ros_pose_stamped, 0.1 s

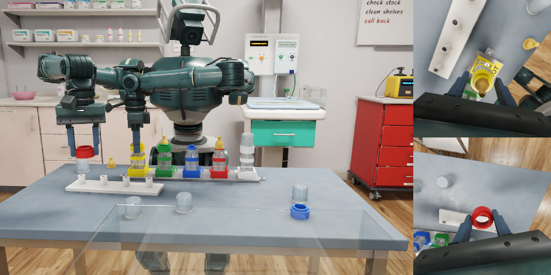R 543 -199 149, 1 0 -100, 36 -93 0, 44. L 324 -127 105, 0 0 -100, -97 -25 0, 58. Base. Camera 1267 150 354, -97 -5 -22, -5 100 1
right_pose: {position: {x: 0.5426, y: -0.1987, z: 0.1490}, orientation: {x: 0.983, y: 0.184, z: 0.003, w: 0.000}}
right_gripper: {position: 0.0437}
left_pose: {position: {x: 0.3238, y: -0.1270, z: 0.1051}, orientation: {x: 0.792, y: -0.611, z: -0.001, w: 0.001}}
left_gripper: {position: 0.0578}
base: {forward: 0.0000, left: 0.0000, turn_left: 0.000}

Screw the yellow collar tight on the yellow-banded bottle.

right_pose: {position: {x: 0.5426, y: -0.1988, z: 0.1490}, orientation: {x: 0.983, y: 0.184, z: 0.003, w: 0.000}}
right_gripper: {position: 0.0339}
left_pose: {position: {x: 0.3238, y: -0.1270, z: 0.1121}, orientation: {x: 0.789, y: -0.614, z: -0.002, w: 0.000}}
base: {forward: 0.0000, left: -0.0001, turn_left: 0.000}
